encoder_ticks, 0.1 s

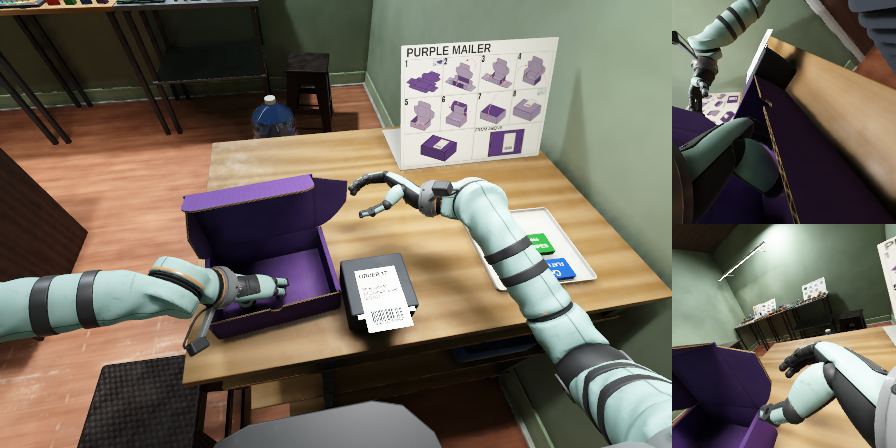R joints 20 32 -8 104 96 -60 50, 498 -133 965, -7 92 -37, 100 7 0, 50, tips 12 8 104, 18 70 105, 3 71 105. L joints 61 55 -82 120 52 -42 21, 391 69 835, 25 2 -97, -18 98 -3, 37, tips 11 -16 104, 17 -66 105, 3 -67 105. Torso joints 266. Base. Head -10 46. Camera 120 -15 1387, 61 -12 -78, -17 -99 2
2276,2413,1961,3234,3137,1370,2612,50,12,8,104,18,70,105,3,71,105,2737,2672,1110,3408,2636,1565,2285,37,11,-16,104,17,-66,105,3,-67,105,266,0,0,2048,1935,2571

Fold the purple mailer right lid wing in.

2281,2398,1939,3252,3091,1383,2645,50,12,8,104,18,71,105,4,70,105,2731,2667,1105,3394,2631,1568,2280,43,13,-12,105,18,-67,105,3,-67,105,265,0,0,2048,1935,2570
